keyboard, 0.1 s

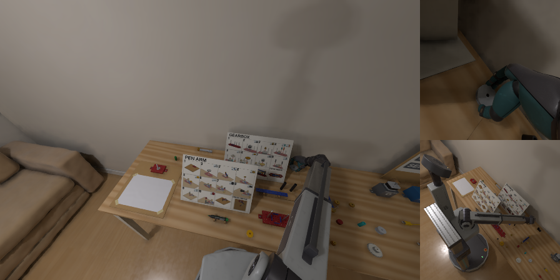R 625 857 626, 0 100 1, -16 -1 99, 46, tips 15 15 122, 24 76 123, 6 76 123, -9 30 74, -17 31 65. Base. Camera 872, 0 68 73, 100 0 0

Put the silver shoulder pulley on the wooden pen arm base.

> x15 ring 0 0 -1 little 0 -1 -3
